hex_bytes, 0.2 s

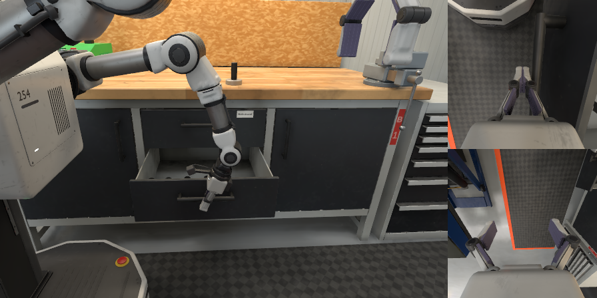R 183 27 353, 0 100 0, -7 0 100, 96. L -56 532 740, -38 93 3, -7 -5 100, 0. Camera 627, 1 40 92, 100 -2 0

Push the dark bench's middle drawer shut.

7F78128018008008000007F1A0982B75C8047B5FFF
